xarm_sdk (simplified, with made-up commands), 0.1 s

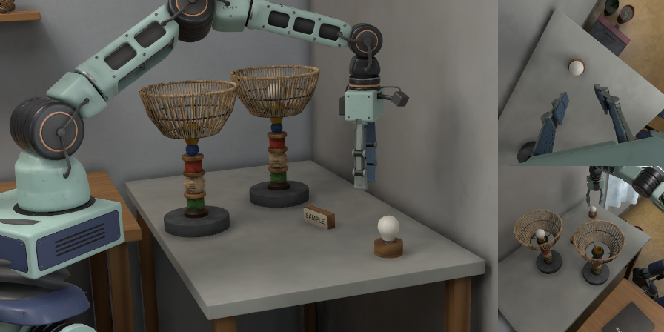R 531 -385 907, -1 0 -100, -98 -22 1, 62. Base. Camera -962 -1171 1350, 79 57 -24, 58 -81 -4
arm.set_servo_cartesian([531.0, -385.2, 906.7, 179.3, 0.0, -77.2])
arm.set_gripper_position(381)
base.move(0.0, 0.0, 0.0)

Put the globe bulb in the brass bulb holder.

arm.set_servo_cartesian([537.6, -419.1, 878.7, 179.7, -0.3, -71.2])
base.move(-0.1, -0.1, 0.0)
